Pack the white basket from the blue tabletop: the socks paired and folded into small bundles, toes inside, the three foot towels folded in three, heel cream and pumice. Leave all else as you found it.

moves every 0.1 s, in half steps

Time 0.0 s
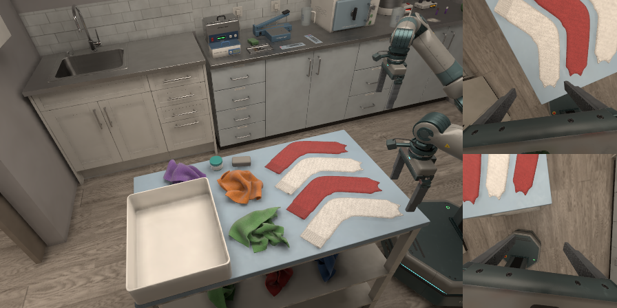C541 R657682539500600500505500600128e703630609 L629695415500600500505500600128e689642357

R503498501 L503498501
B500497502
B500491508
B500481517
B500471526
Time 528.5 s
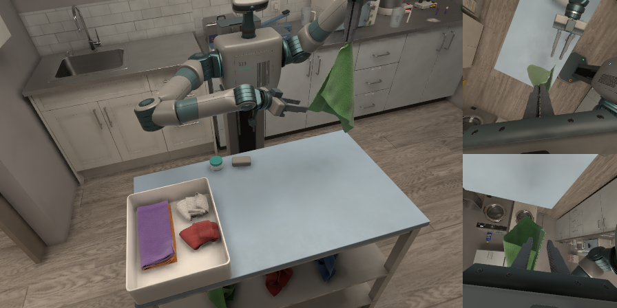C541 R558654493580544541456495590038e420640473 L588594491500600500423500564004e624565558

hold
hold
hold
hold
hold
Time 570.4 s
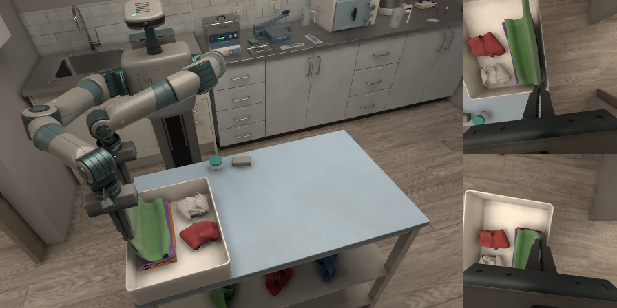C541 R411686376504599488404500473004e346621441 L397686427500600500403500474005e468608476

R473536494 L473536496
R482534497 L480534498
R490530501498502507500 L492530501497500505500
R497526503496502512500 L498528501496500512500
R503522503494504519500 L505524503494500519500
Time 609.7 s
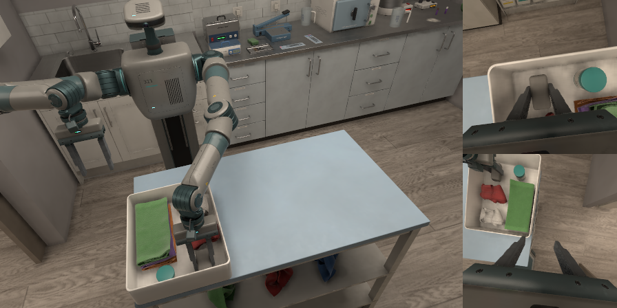C541 R379663426504599487403500474077e297608462 L464724373507597476404500473044e482646471

L502504506501500502497
L500506506501502502497
L500506506501502502497
L502506506500500500497
L503506508500500500497
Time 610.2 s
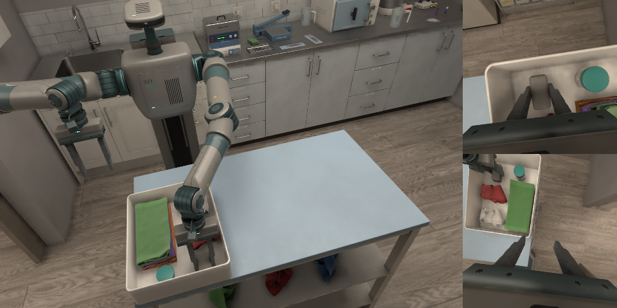C541 R379663426504599486403500474077e297608462 L464726373506597477403500474045e482647471

hold
L502498506
hold
hold
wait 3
L502496506500500500497
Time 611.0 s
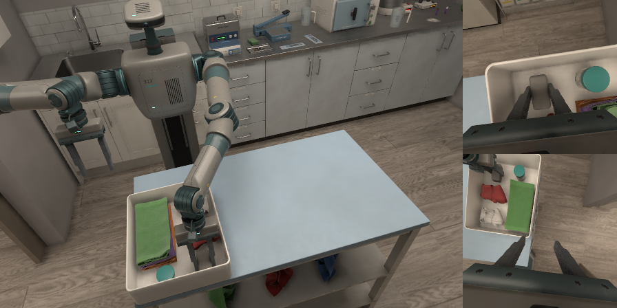C541 R379663426504599486403500474077e297608462 L464726373506597477403500474044e482647471

L500498506500500500517
hold
hold
hold
L502494506
L501484508
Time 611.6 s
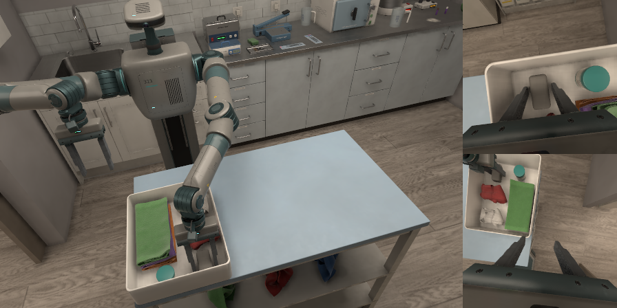C541 R379663426504599486403500474077e297608462 L464726374506597477403500474061e482647471

L499472511
L499456515
L497442518
L498428520
L496422520
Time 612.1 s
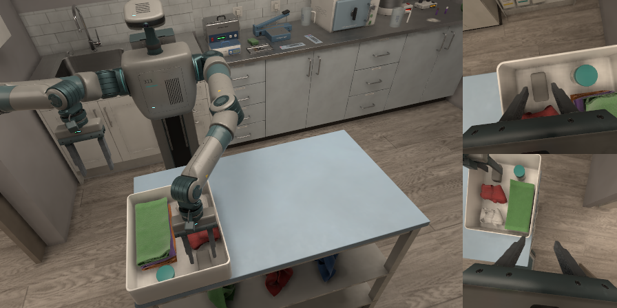C541 R379663426504599486403500474077e297608462 L463716376506597477403500474061e487640472

L497412522
L497408522e511442509
L494406527
L495408529500500500504
L493414536
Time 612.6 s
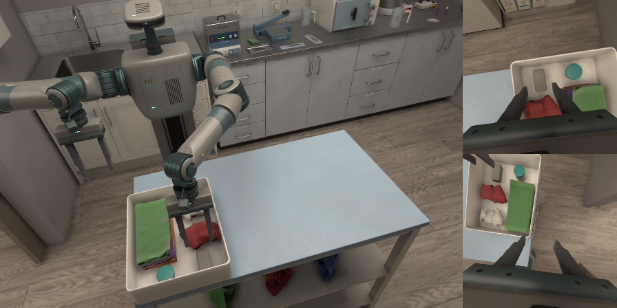C541 R379663426504599487403500474077e296608462 L462698380507597476403500474065e493628474

L491422543501500502503
L491428554503500501500
L492430564505500503504
L491434575507500502500e531446523
L487438582509500501503
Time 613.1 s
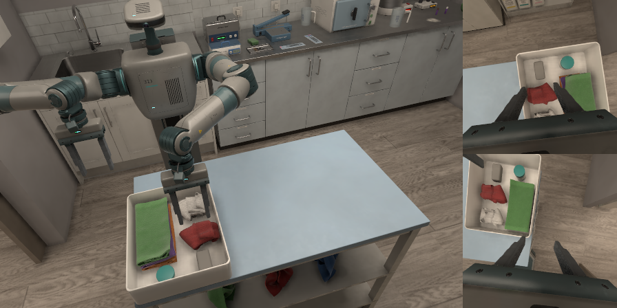C541 R379663426504599487403500474077e297608462 L460684392506597478403500474076e500616479

L488442590509500501500
L487448593509500503500
L492462570
hold
hold
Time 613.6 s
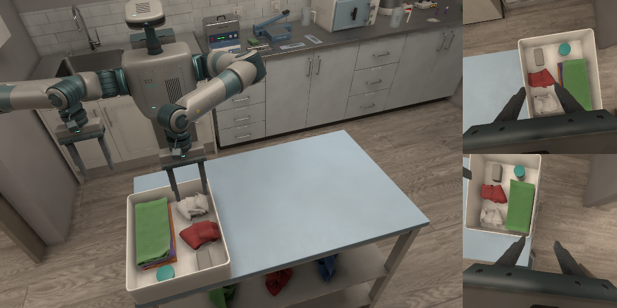C541 R379663427504599486403500474077e296608462 L458676406505598482403500474075e508608485

hold
hold
hold
hold
L503498503
L506498504
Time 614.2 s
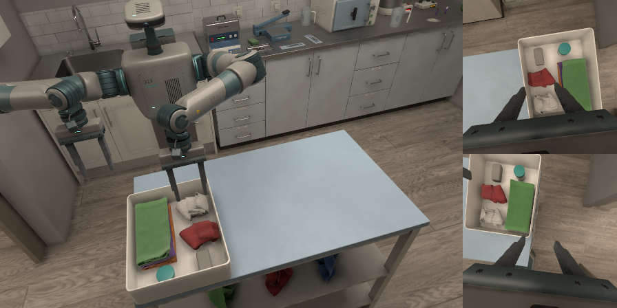C541 R379663426504599486403500474077e297608462 L458676406504598483403500474075e508608485

hold
L506498504
hold
hold
hold
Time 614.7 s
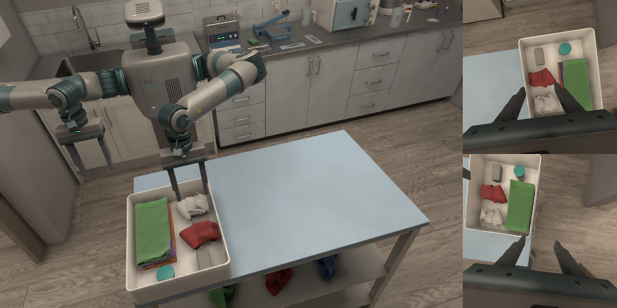C541 R379663426504599486403500474077e297608462 L459676406504598483403500474075e508608485

L524492534
L547484565e561480537
L566478590502500499500e587474558
L573476600503500501500e589474563
L573476600
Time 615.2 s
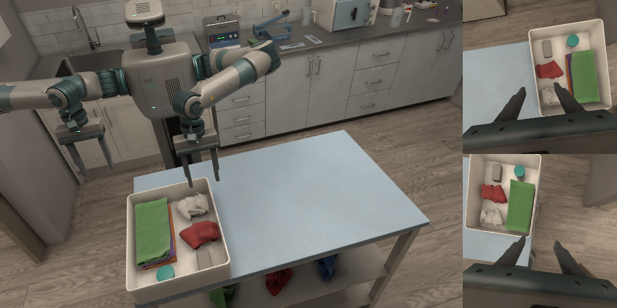C541 R379663427504599486403500474077e296608462 L469672419505598483403500474075e520603493

L571478599
L571478599504500501500
L571478599
L573476600e575492578
L573476598e571494582
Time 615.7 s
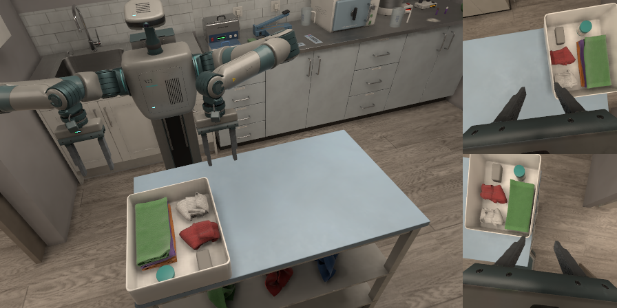C541 R379663426504599487403500474077e296608462 L483668439504599484403500474075e538601509

L571476599503500501500e568496585
L571478599504500501500
L571478599
L567478594
L548484568
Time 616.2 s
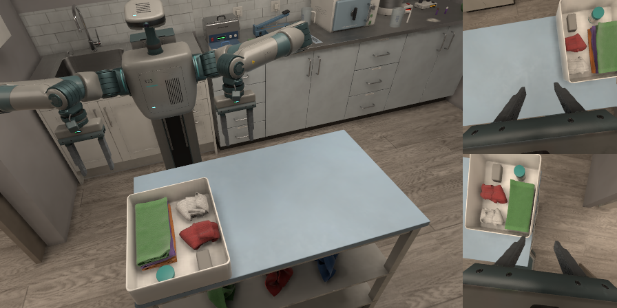C541 R379663426504599487403500474077e296608462 L498664458504599486403500474075e553601528

L525490538
L509496514
hold
hold
L499498503
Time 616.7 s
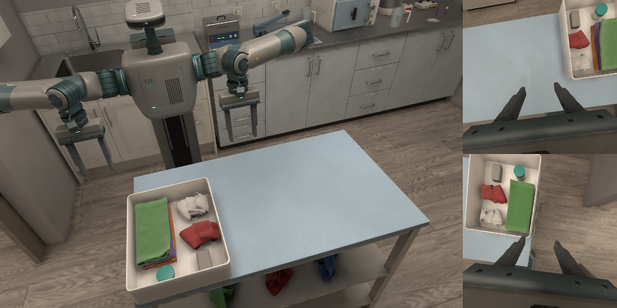C541 R379663426504599487403500474077e297608462 L500663461504599486403500474075e556602532

hold
hold
L496498501
hold
hold
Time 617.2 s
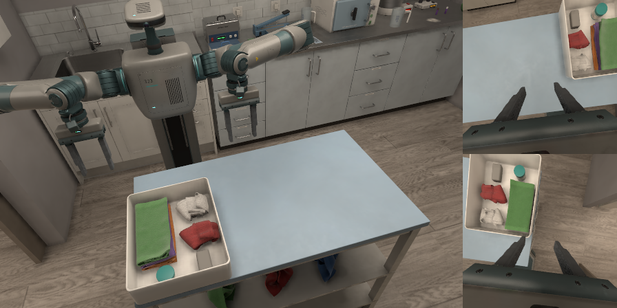C541 R379663426504599486403500474077e297608462 L500663461504599486403500474075e556602532

hold
hold
hold
hold
hold
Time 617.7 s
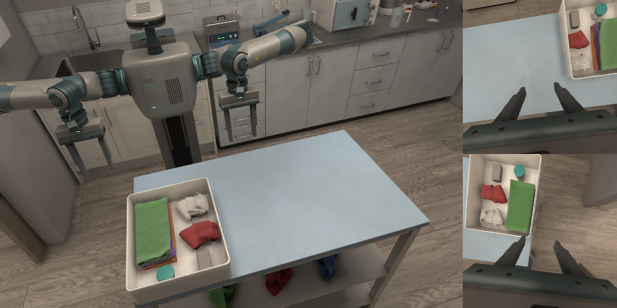C541 R379663426504599486403500474077e297608462 L500663461504599486403500474075e556602532

hold
hold
hold
hold
hold
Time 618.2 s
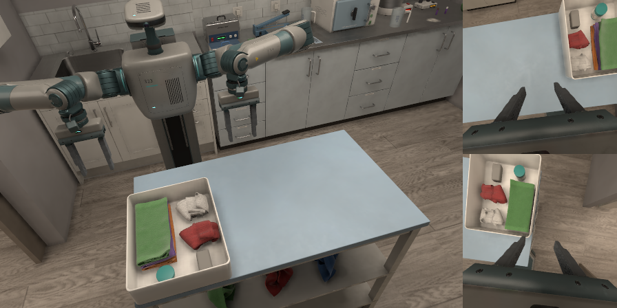C541 R379663426504599486403500474077e297608462 L500663461504599486403500474075e556602532

done
